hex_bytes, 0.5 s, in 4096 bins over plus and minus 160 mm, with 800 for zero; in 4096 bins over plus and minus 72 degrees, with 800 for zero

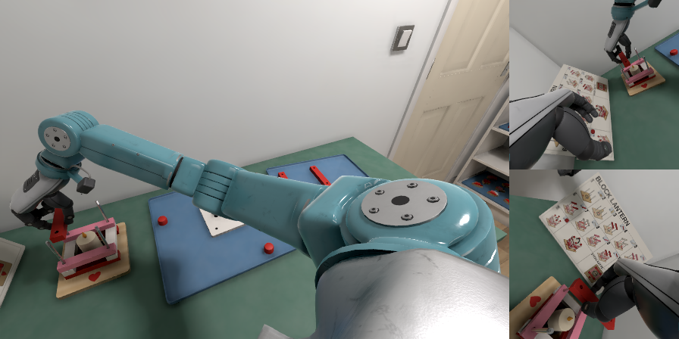R -413 400 343, -6 99 15, -89 1 -45, 7, tips 15 31 124, 15 62 125, 7 44 63. L -385 335 65, 0 100 -1, 77 0 -64, 50, tips 15 -14 124, 21 -79 125, 4 -79 125. Base. Head -59 37. Camera 560, 0 60 80, 100 0 0

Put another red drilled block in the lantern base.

7C492582F800800800FFF8008008008008008008008008008008008008008008007AB800800800800800800800800800800800800800800
